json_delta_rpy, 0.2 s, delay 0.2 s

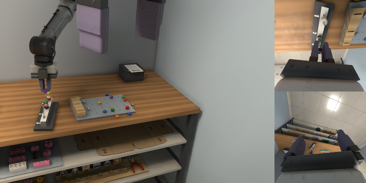R 632 -125 528, 0 0 -100, 0 -100 0, 94. L -20 168 131, 0 0 -100, 68 74 0, 13. Base. Camera 855 -385 610, -54 73 -43, 78 62 8

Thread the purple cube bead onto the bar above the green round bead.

{"left": {"position": {"x": -0.1, "y": 0.0, "z": -3.5}, "grip": 0.00}}
